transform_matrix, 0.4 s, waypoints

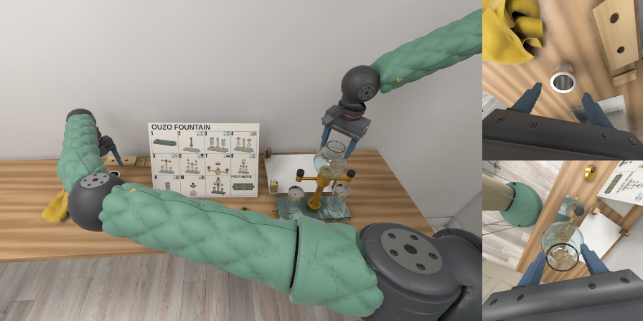R 494 229 329, 0 0 -100, 64 77 0, 67. L 554 1034 101, -16 -21 -97, 80 -60 0, 78. Base. Camera -89 486 816, 72 3 -69, 7 -100 2
right matrix: -0.772 0.635 0.004 0.494 0.635 0.772 0.003 0.229 -0.001 0.005 -1.000 0.329; gripper: 0.067
left matrix: 0.576 0.802 -0.155 0.554 0.775 -0.597 -0.209 1.034 -0.260 0.000 -0.966 0.101; gripper: 0.078
base: 0.000 0.000 0.000

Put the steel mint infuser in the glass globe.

right matrix: -0.839 0.544 -0.001 0.495 0.544 0.839 0.002 0.229 0.002 0.001 -1.000 0.329; gripper: 0.050
left matrix: 0.576 0.802 -0.155 0.554 0.775 -0.597 -0.209 1.034 -0.260 0.000 -0.965 0.101
